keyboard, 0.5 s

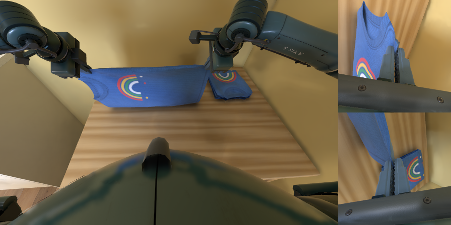R 142 258 419, -5 82 57, -4 -57 82, 3. L -290 261 397, -4 82 58, -5 -58 81, 4. Base. Head -4 52. Camera 1268, 0 79 62, 100 0 0

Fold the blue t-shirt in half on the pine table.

R> d2 f40 s44 k6 l1 x2 L> d2 f42 s43 k6 l1 x2
